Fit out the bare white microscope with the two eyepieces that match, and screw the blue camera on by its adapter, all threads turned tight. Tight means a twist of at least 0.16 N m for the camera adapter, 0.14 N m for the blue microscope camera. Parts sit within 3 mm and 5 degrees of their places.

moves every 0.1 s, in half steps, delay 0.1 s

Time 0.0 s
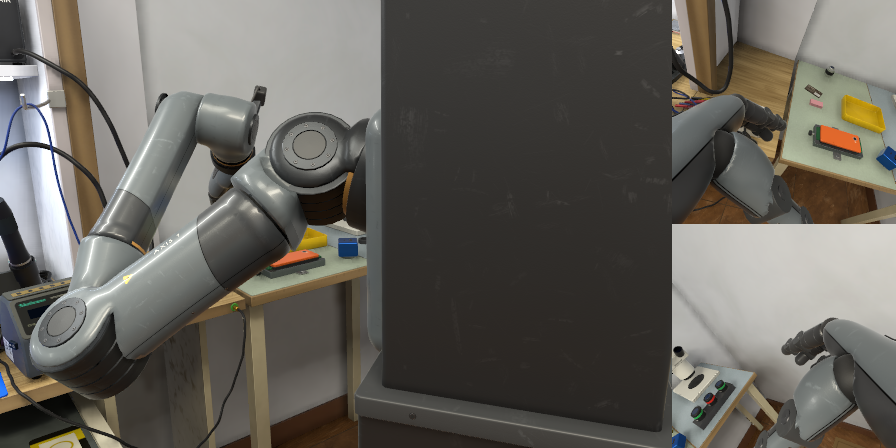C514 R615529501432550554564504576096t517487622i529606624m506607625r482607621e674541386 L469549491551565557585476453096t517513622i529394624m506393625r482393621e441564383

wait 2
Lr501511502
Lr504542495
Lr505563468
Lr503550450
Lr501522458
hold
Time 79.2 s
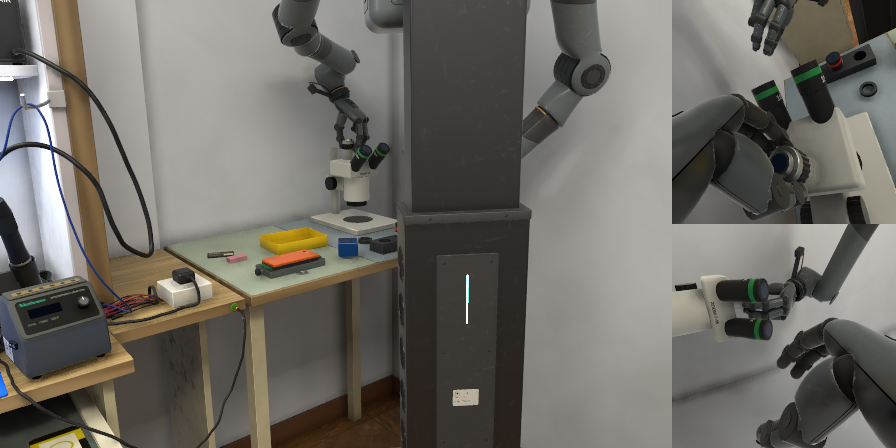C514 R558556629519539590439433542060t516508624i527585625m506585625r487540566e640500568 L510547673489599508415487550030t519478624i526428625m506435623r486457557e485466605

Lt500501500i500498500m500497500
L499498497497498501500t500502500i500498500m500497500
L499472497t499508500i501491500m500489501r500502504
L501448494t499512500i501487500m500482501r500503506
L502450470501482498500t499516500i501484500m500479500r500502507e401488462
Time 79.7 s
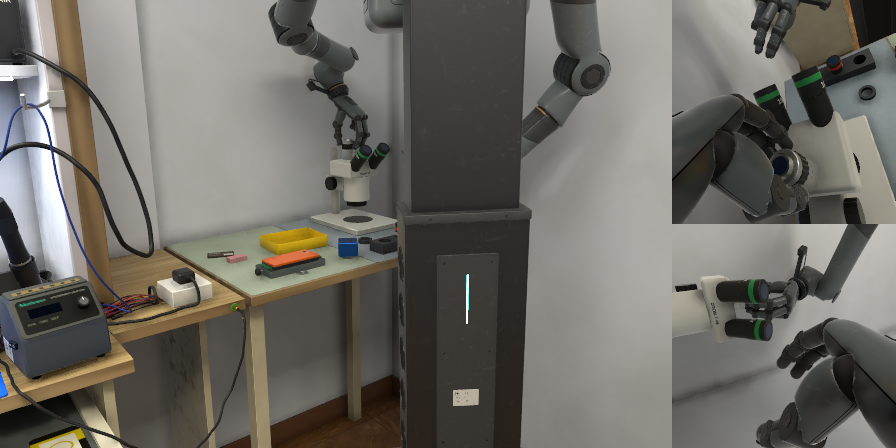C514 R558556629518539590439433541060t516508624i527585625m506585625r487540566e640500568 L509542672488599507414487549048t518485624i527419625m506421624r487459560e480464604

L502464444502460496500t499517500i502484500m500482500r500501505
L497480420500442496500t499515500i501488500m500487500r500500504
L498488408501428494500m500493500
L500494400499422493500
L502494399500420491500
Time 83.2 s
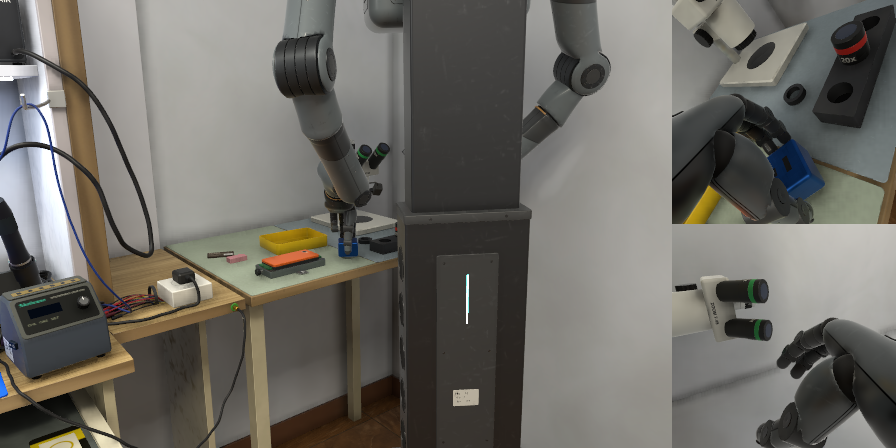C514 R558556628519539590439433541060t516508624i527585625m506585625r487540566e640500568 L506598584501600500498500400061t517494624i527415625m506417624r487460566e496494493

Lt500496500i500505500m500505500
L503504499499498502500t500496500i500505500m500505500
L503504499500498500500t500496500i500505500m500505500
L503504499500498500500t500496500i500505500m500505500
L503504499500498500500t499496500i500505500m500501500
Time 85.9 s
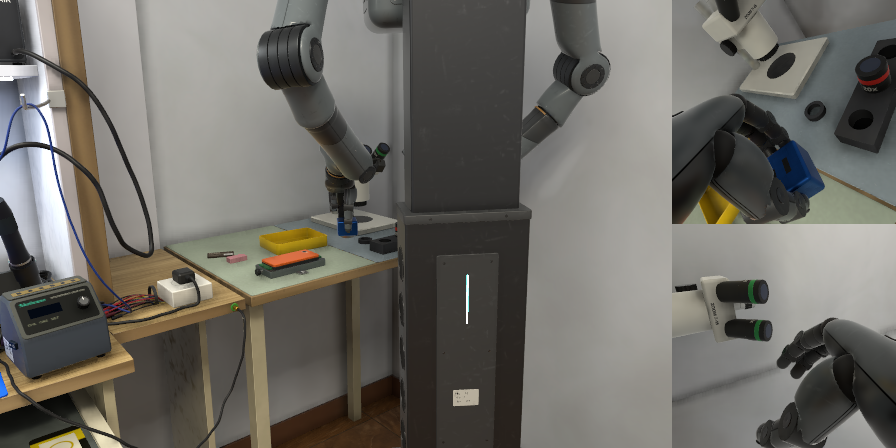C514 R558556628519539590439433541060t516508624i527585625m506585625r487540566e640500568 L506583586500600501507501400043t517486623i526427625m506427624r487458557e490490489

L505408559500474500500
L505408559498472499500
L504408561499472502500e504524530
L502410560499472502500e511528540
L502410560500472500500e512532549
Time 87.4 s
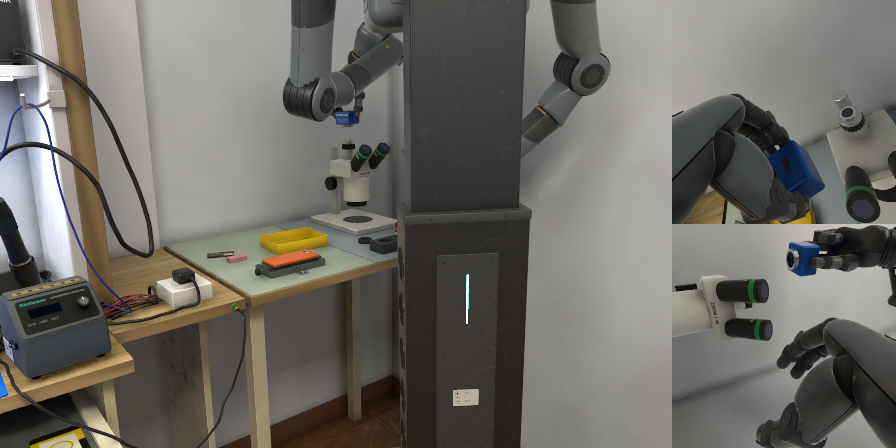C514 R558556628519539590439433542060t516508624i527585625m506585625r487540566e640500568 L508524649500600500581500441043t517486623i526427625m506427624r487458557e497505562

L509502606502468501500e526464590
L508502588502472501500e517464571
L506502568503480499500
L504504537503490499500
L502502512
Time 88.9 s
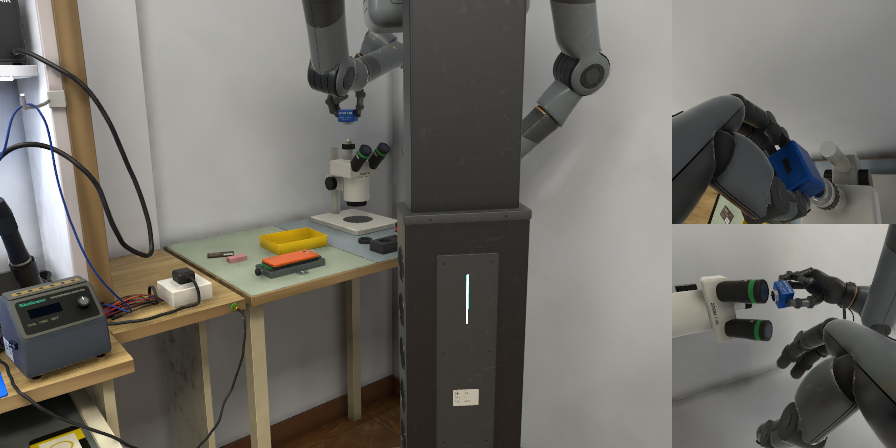C514 R558556628519539590439433541060t516508624i527585625m506585625r487540566e640500568 L508524672500600500593500464043t518487624i526427625m506427624r486457556e506495582

L504518502500492500500
L504532502500486500500
L504540500500482500500
L503538499500482500500
L503532499500486500500
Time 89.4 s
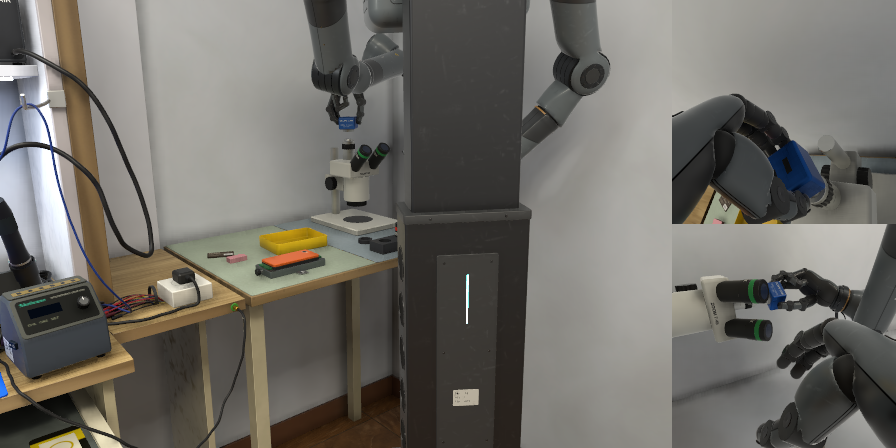C514 R558556628519539590439433541060t516508624i527585625m506585625r487540566e640500568 L508531672500600500597500474043t518487624i526427625m506427624r486457556e508495582

L502526501500492500500
L504522502
L504518502
hold
hold
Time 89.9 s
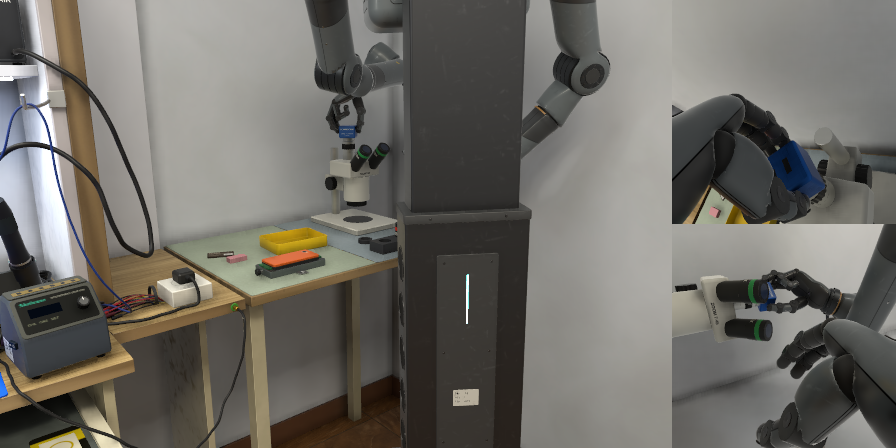C514 R558556628519539590439433541060t516508624i527585625m506585625r487540566e640500568 L508536672499600500598501479043t518487624i526427625m506427624r486457556e510495582

L504506502
hold
L504506502500502500500
L504506502500518500500t500485498m500506499
L503504503499536502500e445522472
L505504504499558502500e421524461
L505506504499578502500
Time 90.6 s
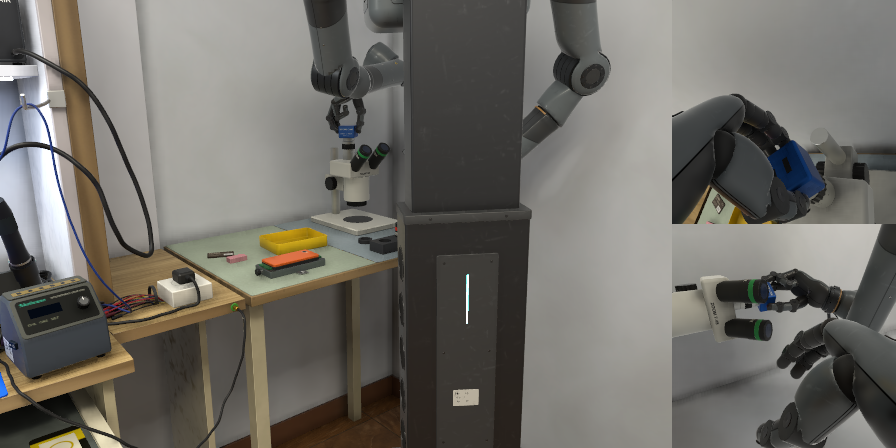C514 R558556628519539590439433541060t516508624i527585625m506585625r487540566e640500568 L508536672499600501592501461043t517486624i526427625m506427625r486457556e503498578

L505506504500592500500
L505506504500602500500e393508445
L507506505499606502500
L507506505499608502500
L507508505499608502500
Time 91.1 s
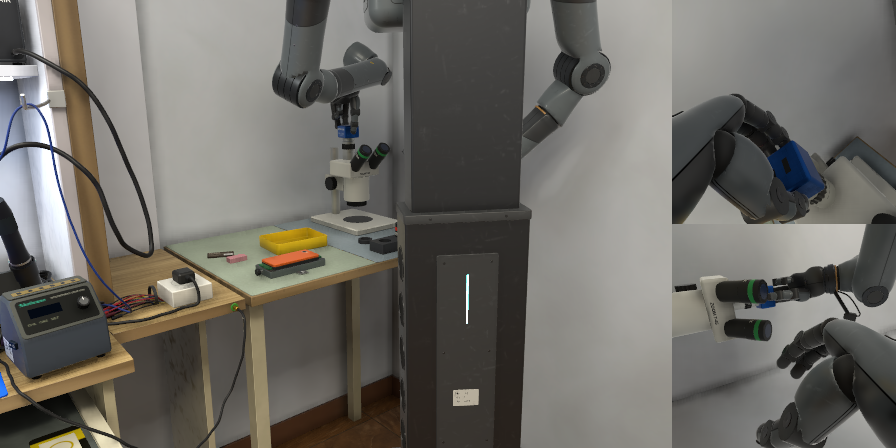C514 R558555628519539590439433541060t516508624i527585625m506585625r487540566e640499568 L509536673499600500528501404043t516486624i526427625m506427625r486457556e481498569

L507508503500606500500
L507510503500606500500
L507510503497608501500
L507510503497608501500
L506512502497606501500
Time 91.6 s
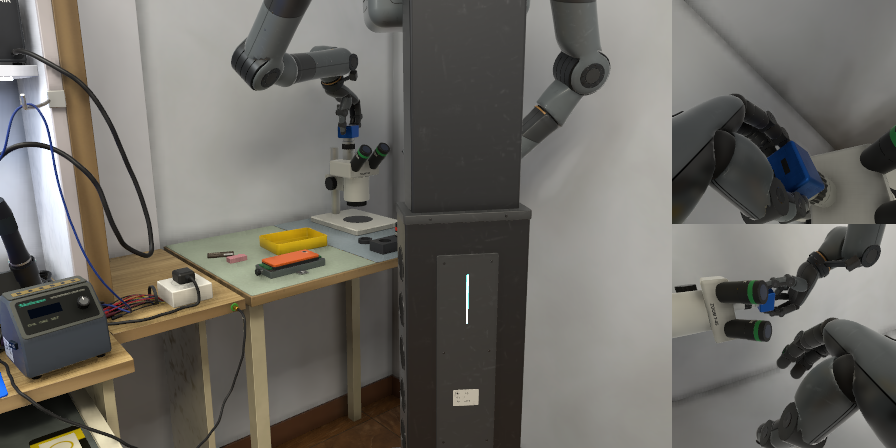C514 R558555628519538590439433541060t516508624i527585625m506585625r487540566e640499568 L509535673499600500435500424043t517487624i526427625m506428624r486457556e463483577

L506512502498606499500e510454563
L506510502498604499500
L506510502498586499500
L506510502498562499500
L506510502498534499500
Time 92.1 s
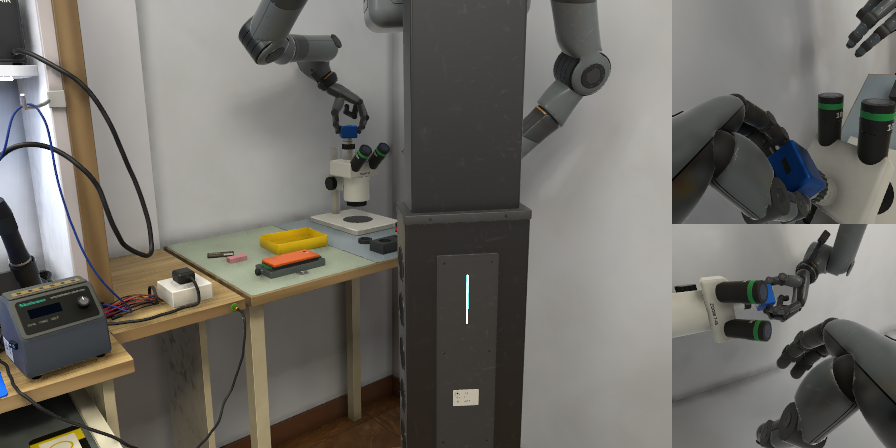C514 R558555628519539590439432541060t516508624i527585625m506585625r487540566e640500568 L510535673501600501400501495043t518487624i526428625m506428624r486457556e469475592

hold
hold
Lt500488499i500504499m500504499
Lt500496500i500501500m500501500
L505510504499498502500t500501500i500499500m500499500
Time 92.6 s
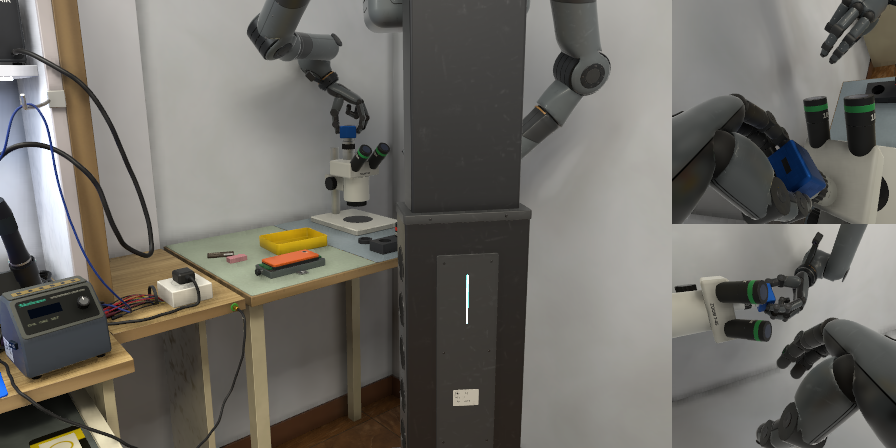C514 R558555628519539590439433541060t516508624i527585625m506585625r487540566e640500568 L510535672501600500401501510043t518488624i526427624m506428624r486457556e472473595

L505510504499496502500t500501500i500499500m500499500
L502508501498492499500t500501500i500498500m500498500
L500502500498486499500t500502500i500497500m500497500
L499500497499468502500t500505500i501493500m500493500r500501502
L499500497501446503500t499509500i501487500m500486500r500501505
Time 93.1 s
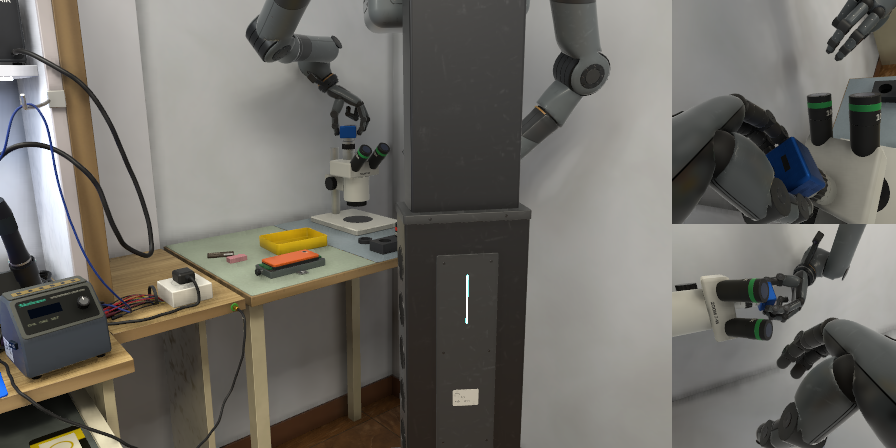C514 R558556629519539590439433542060t516508624i527585625m506585625r487540566e640500568 L510536673501600500400501501050t518491624i526424625m506425624r486457556e472474594

L497502497501422503500t499509500i501486500m500485500r500501505
L497502497498406504500t499505500r500501505
L501502498497400503500t499500500r500501505
L504500500497398501500r500501504
L506500501499396502500r500501503
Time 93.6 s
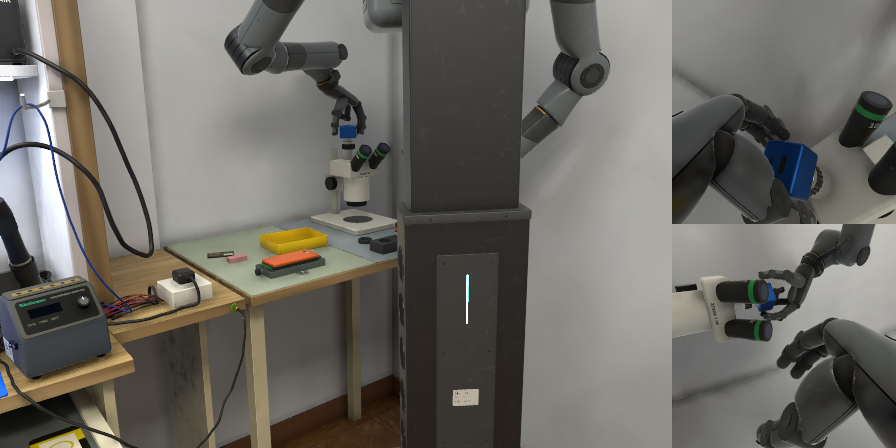C514 R558556628519539590439433541060t516508624i527585625m506585625r487540566e640500568 L508536672498600496435496424073t517499624i528409625m506409624r487459565e462483577

L506502501497396501500
L506502502496398500500
L504504502496396500500
L503504503496396500500
L503504503494396499500
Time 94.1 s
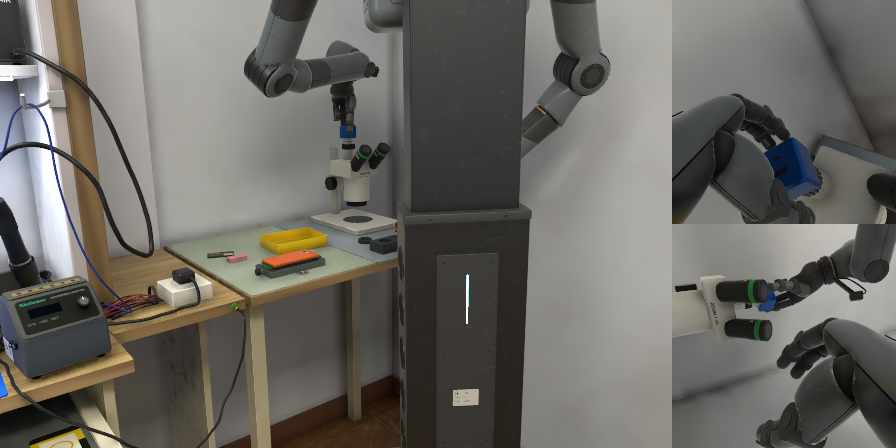C514 R558556628519539590439433541060t516508624i527585625m506585625r487540566e640500568 L509536672502600493516492402073t517498624i528409625m506409624r487460566e473493572

L503504503494396498500
L502506501494396498500
L502504501494396498500e559496530
L503506499495400496500e538482538
L503506499497418497500
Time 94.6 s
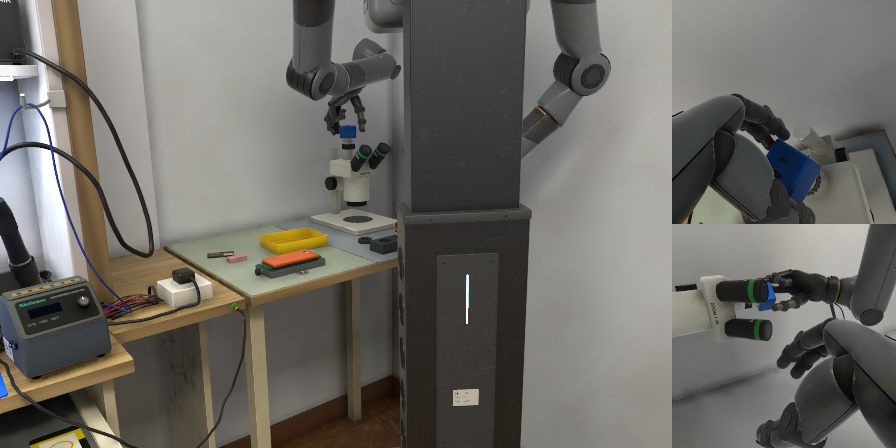C514 R558556628519539590439433541060t516508624i527585625m506585625r487540566e640500568 L509536672512599496592487464073t517498624i528409625m506409624r487460566e497495582

L502504501496440498500
L504502500498468499500
L504502500
hold
hold
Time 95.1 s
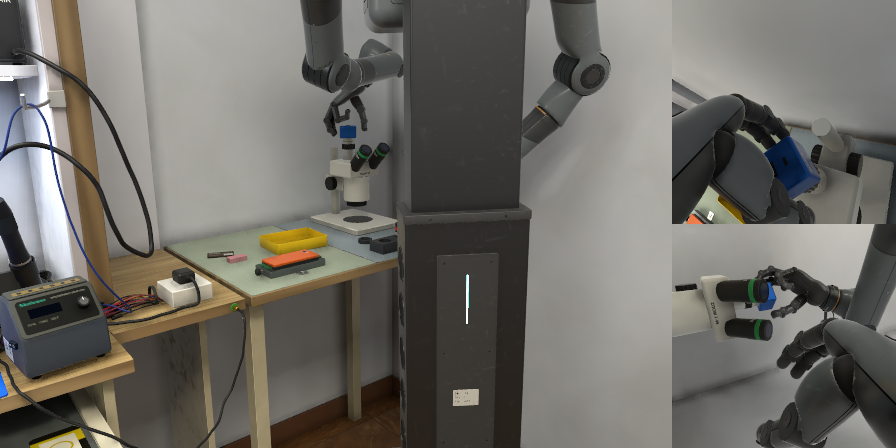C514 R558556628519539590439433541060t516508624i527585625m506585625r487540566e640500568 L509536672514599499599486491073t517498624i528409625m506409624r487460566e503492586

hold
hold
Lt500496500i499506500m500505500
hold
L501502503500502500500t500496500i499505500m500505500
L501502503500504500500t500496500i499505500m500505500
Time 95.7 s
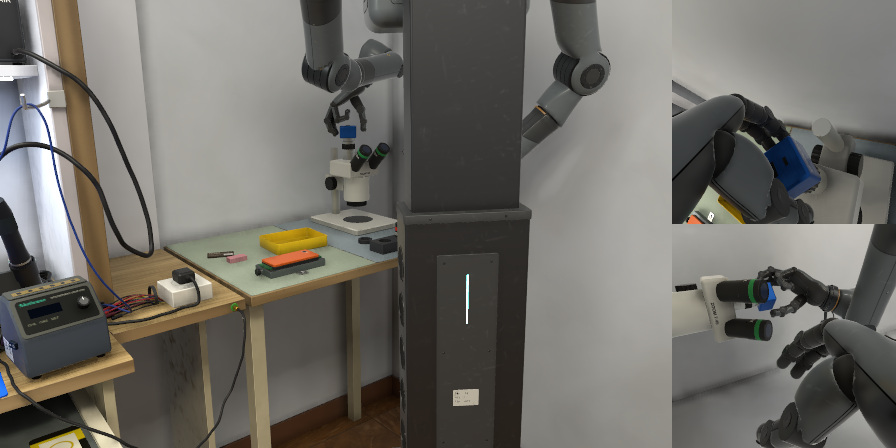C514 R558556628519539590439433541060t516508624i527585625m506585625r487540566e640500568 L509536672514599499599486490064t517495624i527415625m506413624r487460566e503492586

Lt500496500i499505500m500505500
Lt500496500i500505500m500505500
L504504502498502499500t500496500i500505500m500505500
Lt500496500i500505500m500505500
L502502501500504500500t500496500i500499500m500505500
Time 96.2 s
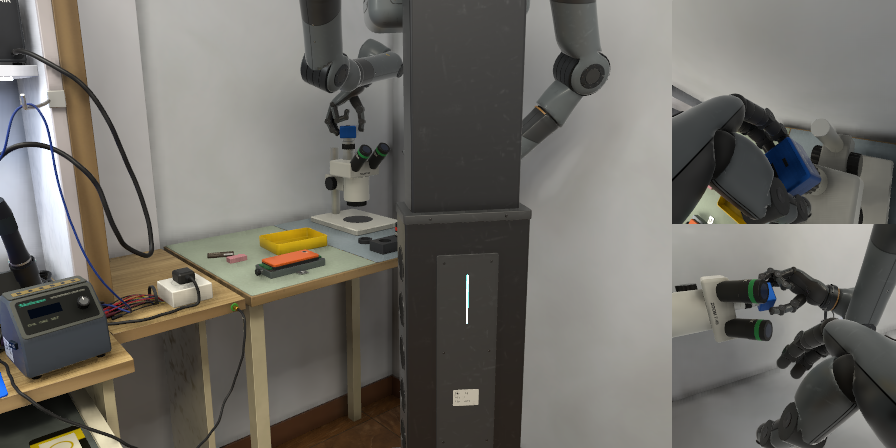C514 R558556628519539590439433541060t516508624i527585625m506585625r487540566e640500568 L509536672514599498598486488052t517489624i527421625m506420625r487460566e502493586

L504502502500508500500t500496500i500499500m500505500
L506504501499516502500t500496500m500499500e460508487
L506504501499530502500t500496500
L504504502500554500500t500496500
L503504503500574500500t500499500m500501500
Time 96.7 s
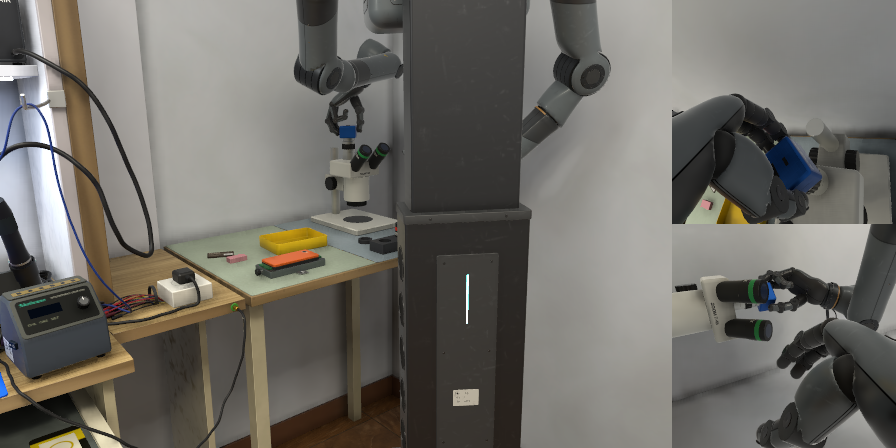C514 R558556628519539590439433541060t516508624i527585625m506585625r487540566e640500568 L509536672513599495593487464047t517484624i527419625m506421625r487460566e496494583

L504504502499588502500t500495499i500504500m500504499
L504504502499596502500t501490499i500506500m500506499r500500497e405498459
L504504502500598500500t501487498i499507499m500507498
L504504502500598500500m500506499r500500497
L504504500499598502500t501487498i499508499m500507499r500500497
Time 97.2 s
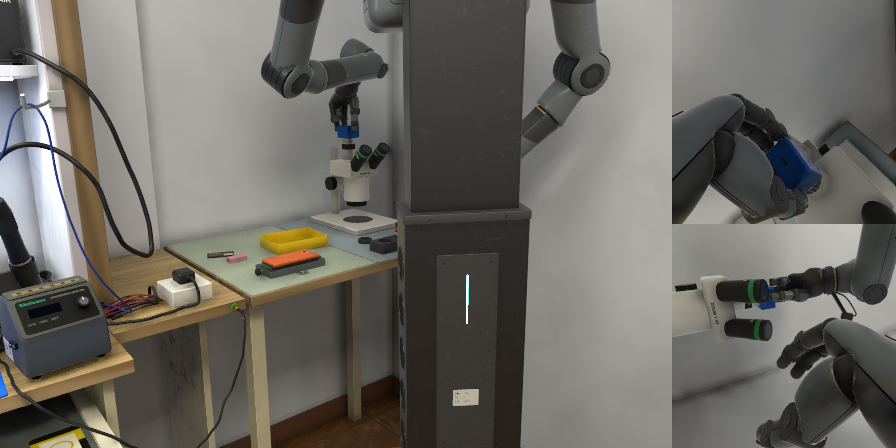C514 R558556628519539590439433541060t516508624i527585625m506585625r487540566e640500568 L509536672505599488541487410044t517483624i527420625m506423624r487460564e481494577

L504504500499598502500r500500497
L504506502497598501500r500500497
L504506500498598499500
L503506499498598499500r500499497
L502506501497600501500
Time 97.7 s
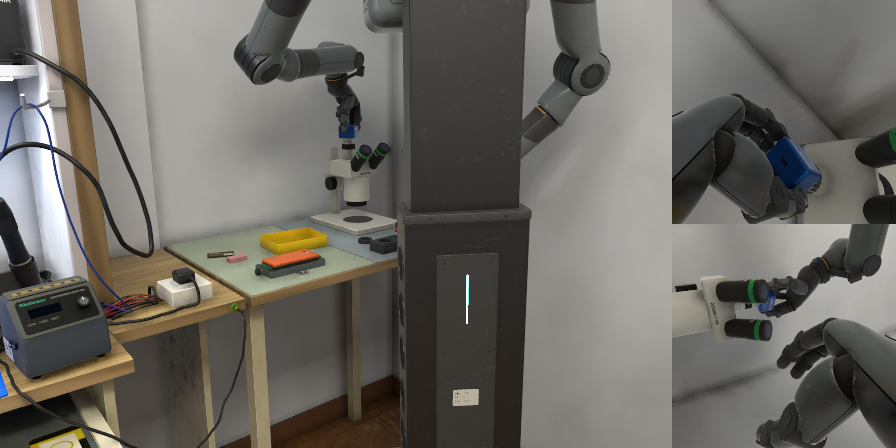C514 R558556628519539590439433541060t516508624i527585625m506585625r487540566e640500568 L509536672492599489445487417044t517483624i527421624m506424625r487459559e465484579

L502508501497598501500
L502508501497598501500t500487498r500499499
L500508500497598501500
L500508500497600503500
L499508502497600503500
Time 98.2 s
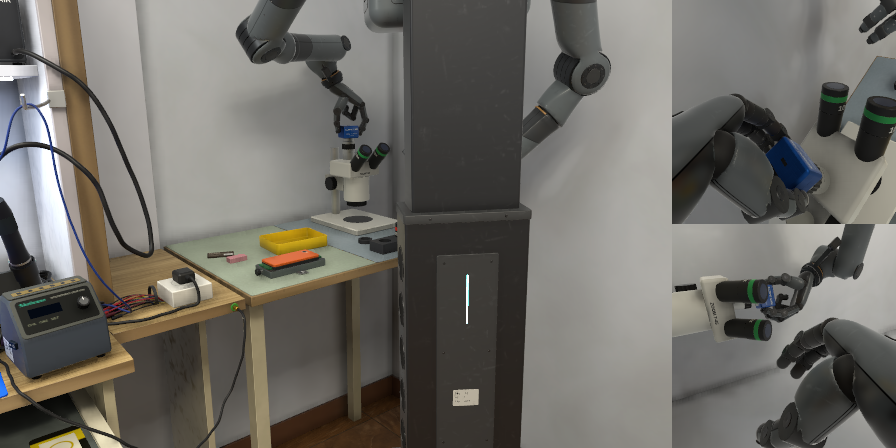C514 R558555628519539590439433541060t516508624i527585625m506585625r487540566e640500568 L509536672487599499402487484044t517483624i527421624m506424625r487458557e466475589

L501508503497596503500
L501508503497578503500
L501508503498558504500
L501508503499530502500
L500506504499510502500
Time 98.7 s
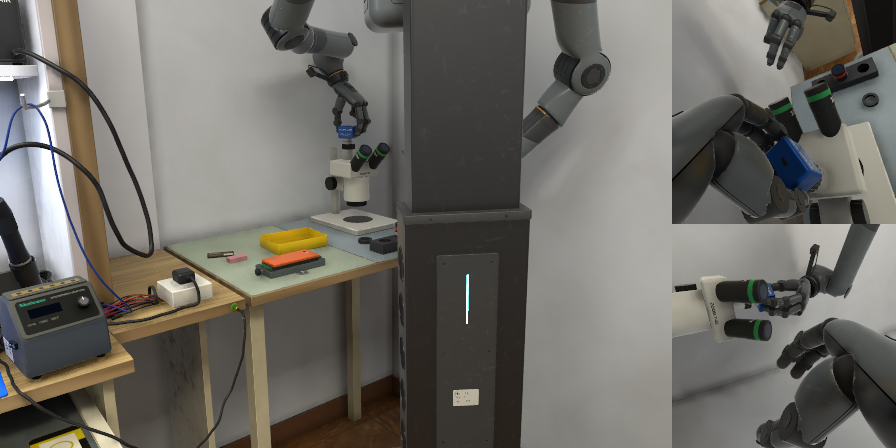C514 R558555628519539590439433541060t516508624i527585625m506585625r487540566e640500568 L509536672489599508415487551044t517483624i526421624m506424624r487458557e479468602

hold
hold
Lt500490499i500505500m500504499r500499500
L500508504499496502500t500497500i500502500m500502500r500499500
Lt500501500i500499500m500499500r500501500
L501508503499494502500t500501500i500499500m500499500r500501500
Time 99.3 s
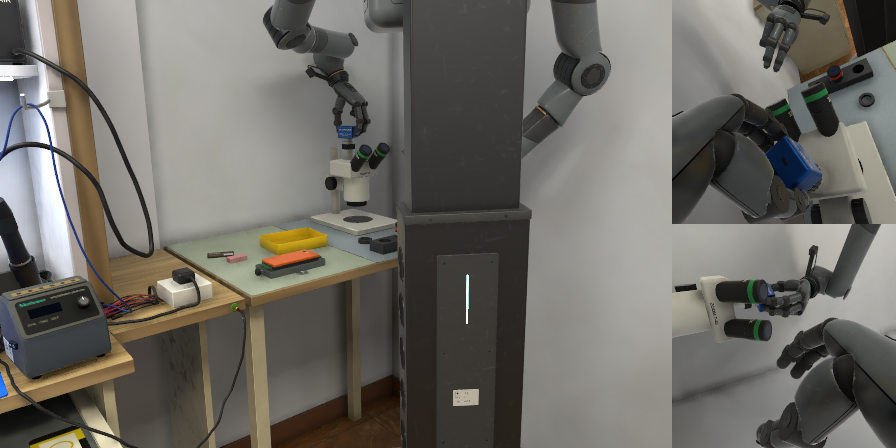C514 R558555628519539590439433541060t516508624i527585625m506585625r487540566e640500568 L509536672489599508416487552046t518484624i527420625m506423625r486457557e481467603

L501506503499492502500t500502500i500498500m500498500
L502504501499486502500t500502500i500498500m500498500
L502502501500468500500t500506500i501495500m500494500r500500502
L504502502500446500500t500511500i501490500m500488500r500501505
L503502499500422500500t499511500i501491500m500488500r500501505
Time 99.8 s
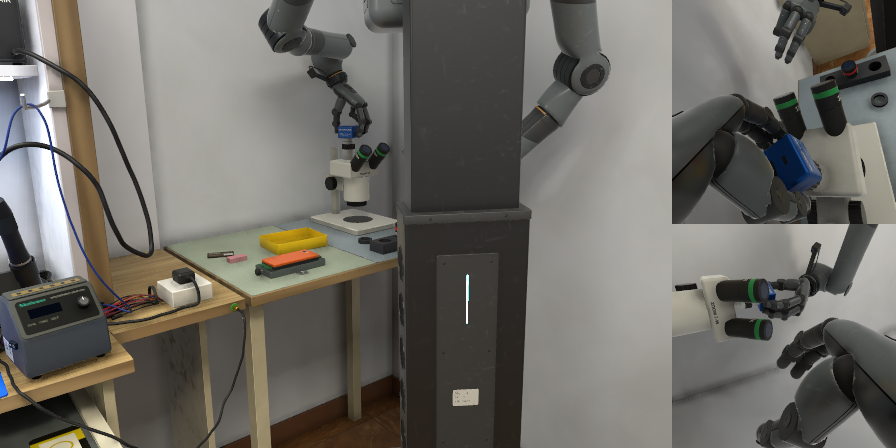C514 R558556628519539590439433541060t516508624i527585625m506585625r487540566e640500568 L509537673487599504406486530060t518491624i527413625m506415625r487459559e476470599

L503502499501406498500i500496500m500493500r500501506
L502502501501398498500m500498500r500501505
L504500502501394498500
L504502500501392498500r500500502
L504502500501392498500
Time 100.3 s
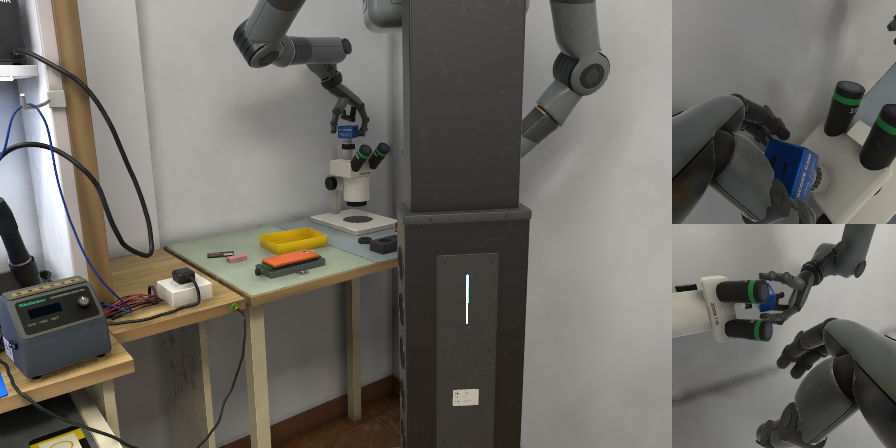C514 R558556628519539590439433541060t516508624i527585625m506585625r487540566e640500568 L508536673488599493414486450073t517498624i528409625m506408625r487460566e466477587

L504502502501394498500
L504502502501394498500
L504504502501392498500
L504504502500392500500
L502504501498392499500e540532489
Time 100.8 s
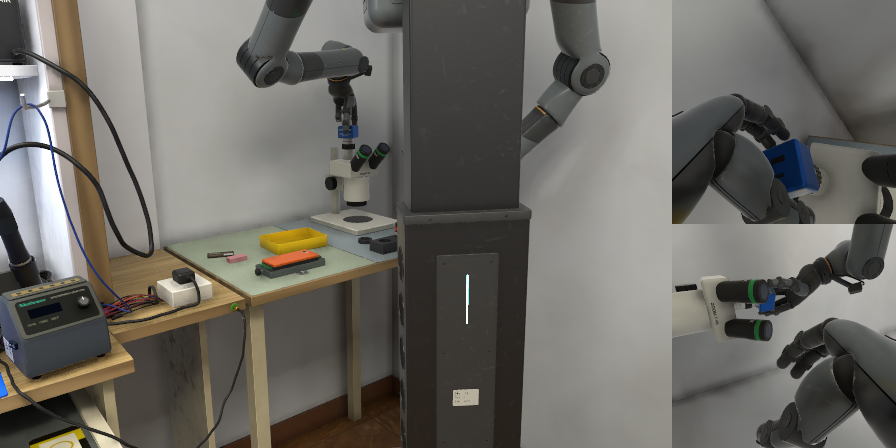C514 R558556628519539590439433541060t516508624i527585625m506585625r487540566e640500568 L509536672501599487505486401073t517498624i528409625m506408625r487460567e471490576

L502504501498392499500
L502504501500392500500
L502504501499396502500
L503504499497414501500e545502517
L503504499497438501500
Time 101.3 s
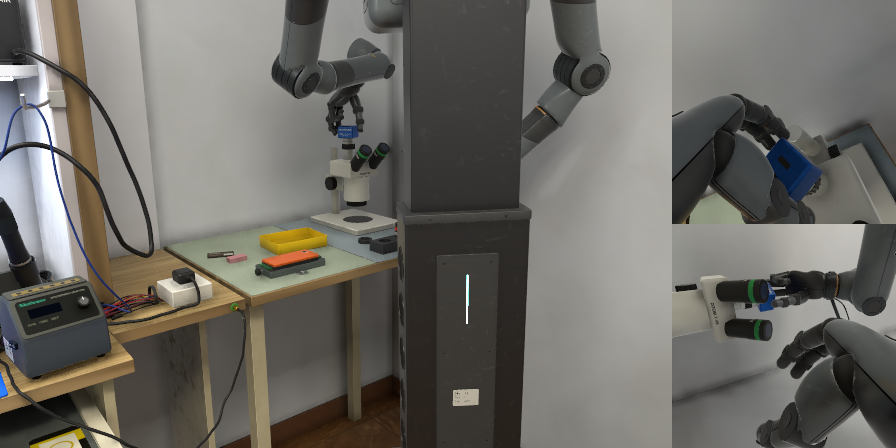C514 R558556628519539590439433541060t516508624i527585625m506585625r487540566e640500568 L509536672512599493582486444073t517498624i528409625m506408625r487460567e490494581

L503506499497466501500
hold
hold
L502502501500500500500
hold
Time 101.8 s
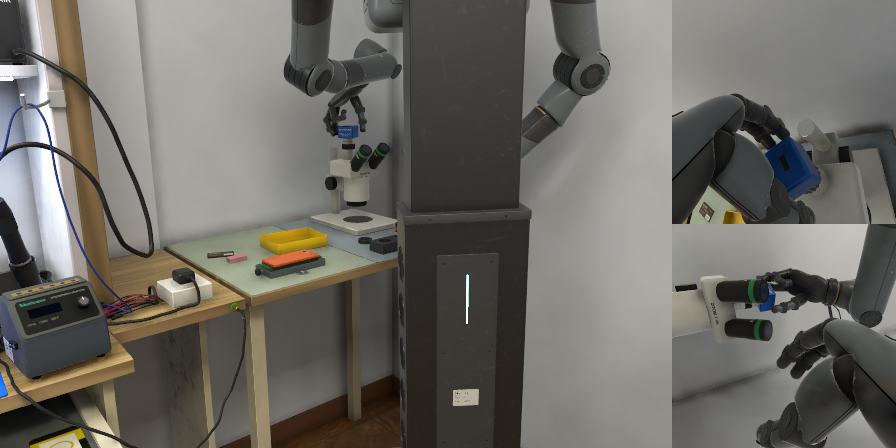C514 R558556628519539590439433541060t516508624i527585625m506585625r487540566e640500568 L509536672513599494589486458073t517498624i528409625m506408625r487460567e493494583

Lt500498500i500503500m500503500
L504504502t500496500i500505500m500505500
L504504502500502500500t500496500i500505500m500505500
Lt500496500i500505500m500505500
L502504501499502502500t500496500i500505500m500505500
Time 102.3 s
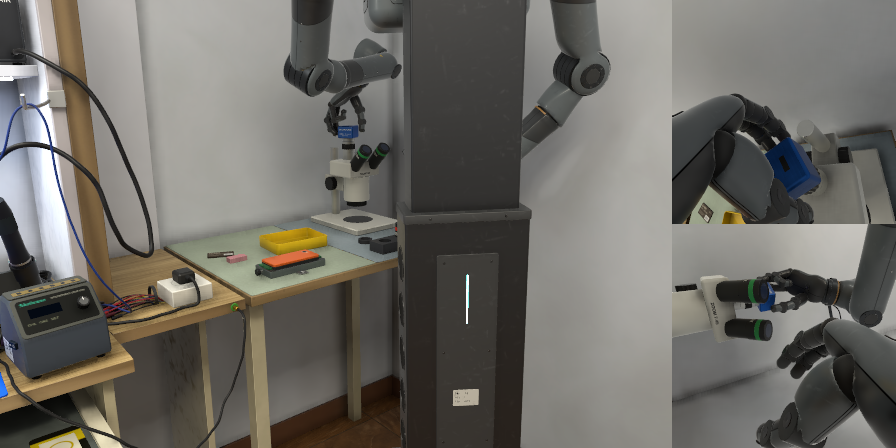C514 R558556628519539590439433541060t516508624i527585625m506585625r487540566e640500568 L509536672513599495589486457065t517495624i527414625m506413625r487460567e493494583

L502504501499504502500t500496500i500505500m500505500
Lt500496500i500505500m500505500
Lt500496500i500505500m500505500
L504502502500502500500t500496500i500505500m500505500
L504502502500504500500t500496500i500501500m500505500
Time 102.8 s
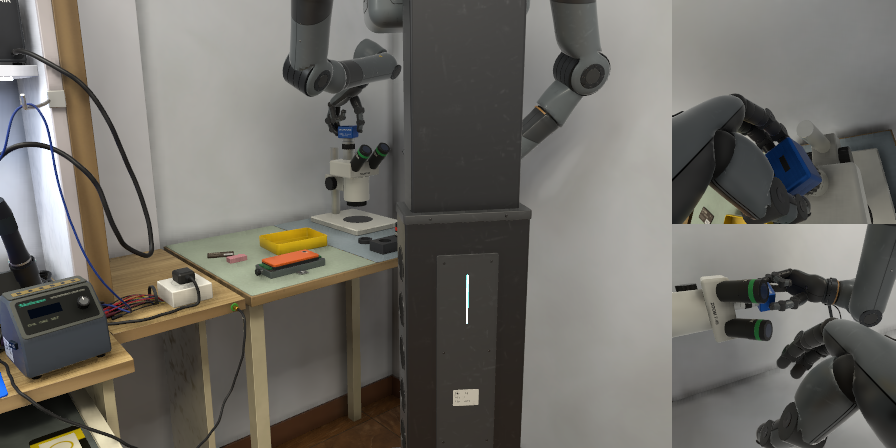C514 R558556628519539590439433541060t516508624i527585625m506585625r487540566e640500568 L509536672512599494588487455051t517489624i526421625m506421625r487460567e493494583

L504504502498506499500t500496500i500499500m500505500
L504504500498516499500t500496500i500499500m500501500
L504502500500530500500t500501500
L504504502500554500500t500496500i500503500m500503499
L506504502500574500500t500491499i500506499m500506498r500500497
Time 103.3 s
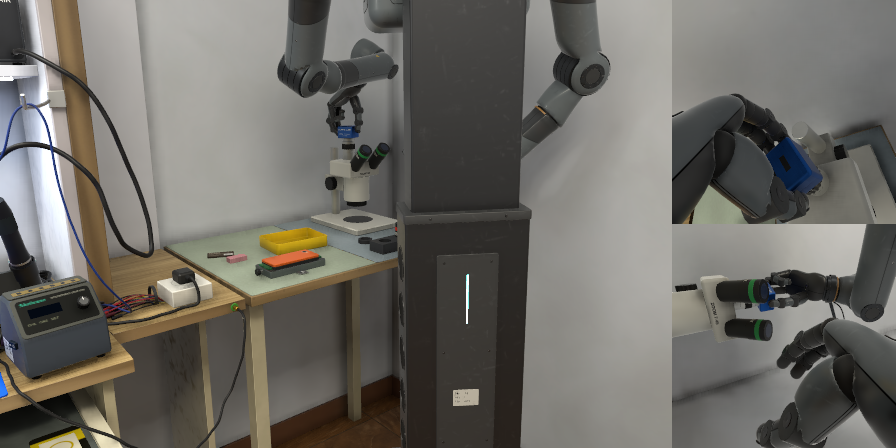C514 R558556628519539590439433541060t516508624i527585625m506585625r487540566e640500568 L509536672511599492579486440048t517486624i527420625m506423625r487460567e490494581

L506504501499590502500t501487498i499508499m500508498e410488466
L506504501499596502500r500500497
L506504501499598502500t501487498i499508499m500508498r500500497
L504504500500598500500r500500497
L504504500500600500500r500500497
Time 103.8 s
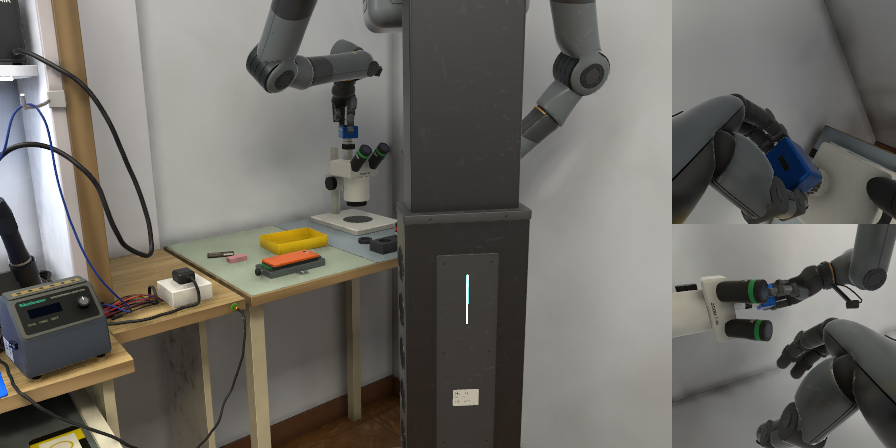C514 R558556628519539590439433541060t516508624i527585625m506585625r487540566e640500568 L509536673499599486498486401044t517484624i526422624m506424624r487460562e470489577

L504506500497600501500r500500497
L504506500497598501500
L503506499497598501500r500499498
L503506499497600501500
L501508498497600501500
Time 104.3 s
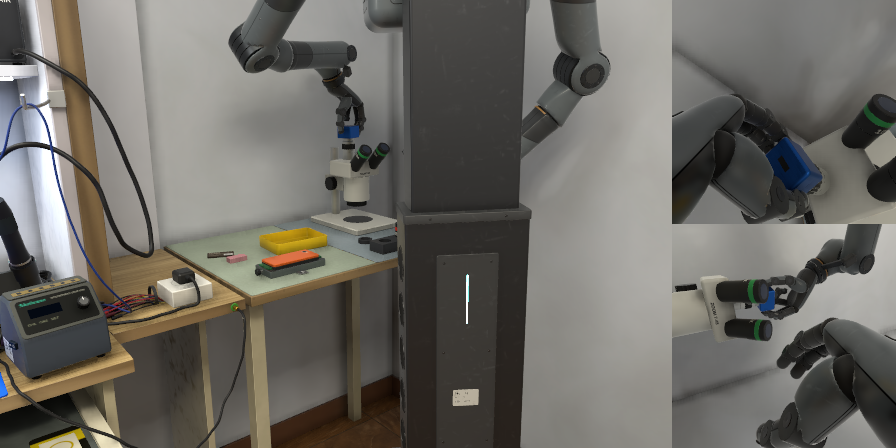C514 R558556628519539590439433541060t516508624i527585625m506585625r487540566e640500568 L509536673489599491425486435044t517484624i526422624m506425624r487459558e464480582

L500508500497598501500m500507499r500499499
L500508500497600501500
L500508500498600504500
L499508502498596504500
L499506502497580503500
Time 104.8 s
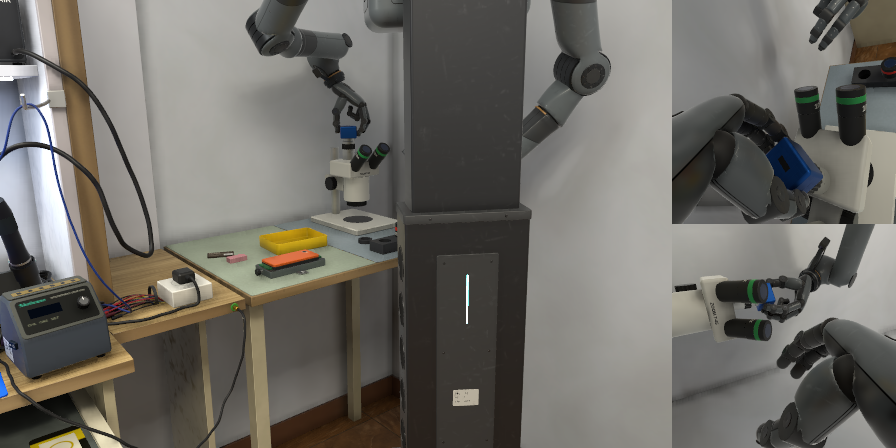C514 R558555628519539590439433541060t516508624i527585625m506585625r487540566e640500568 L509536672487599505405487528044t518484624i526422624m506425624r487458557e474469599

L499506502497558503500
L499506502498530504500
L498506504499510502500
hold
hold
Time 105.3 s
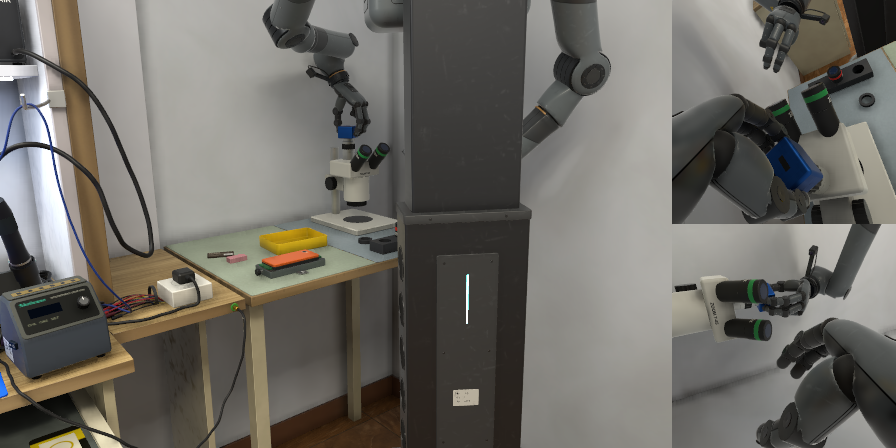C514 R558555628519539590439433541060t516508624i527585625m506585625r487540566e640500568 L509536672490599507416487553044t518484624i526422624m506425625r487458557e480466603

Lt499490499i500505500m500505499r500499499
L500508504498498504500t500497500i500502500m500502500r500499500
L500508504498496504500t500501500i500499500m500499500r500501500
L499506502499494502500t500501500i500499500m500499500r500501501
L499506502499492502500t500502500i500498500m500498500
L501504503499486502500t500503500i500498500m500498500
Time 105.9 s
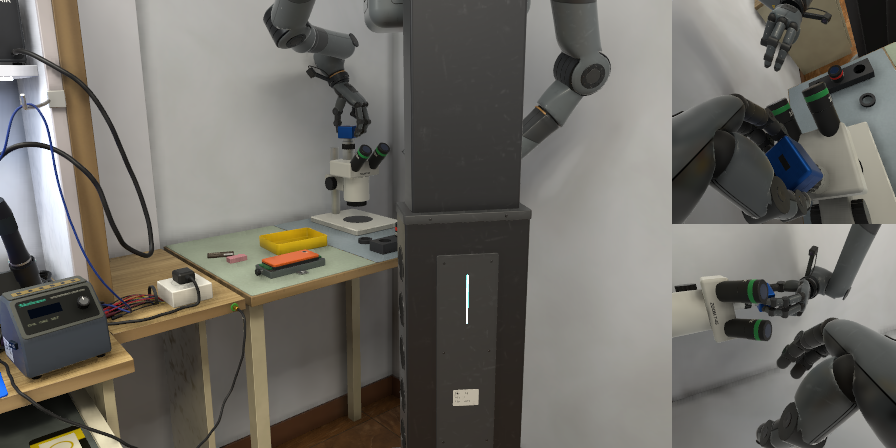C514 R558556628519539590439433541060t516508624i527585625m506585625r487540566e640500568 L509536672489599507415487551047t518485624i527420624m506423625r487458557e480467603

L502504501500468500500t500506500i500495500m500494500r500500501
L503502499502446501500t499510500i501490500m500487500r500501505
L502502501502422501500t499510500i501490500m500487500r500501505
L502502501501406498500i500495500m500493500r500501506
L502502501501398498500r500501505
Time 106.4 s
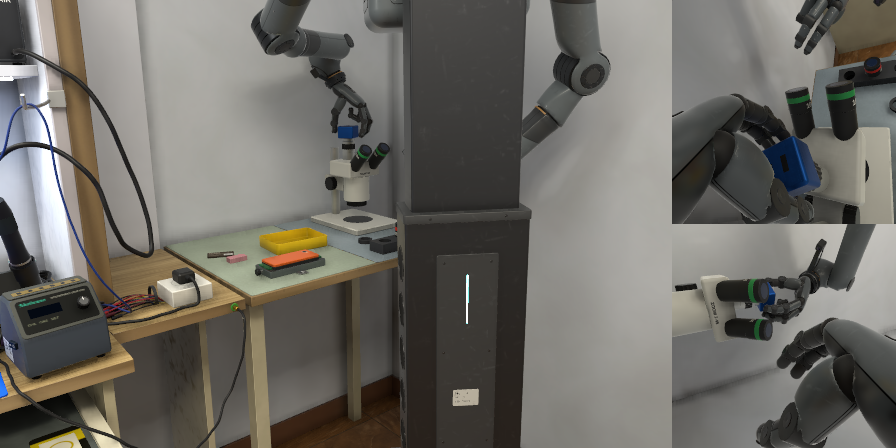C514 R558556628519539590439433541060t516508624i527585625m506585625r487540566e640500568 L509537673486599502402486514069t517495624i528410625m506410625r487459561e473471597

L504502502501394498500
L504502502501392498500
L504502500501392498500
L504502502501394498500
L504502502501394498500
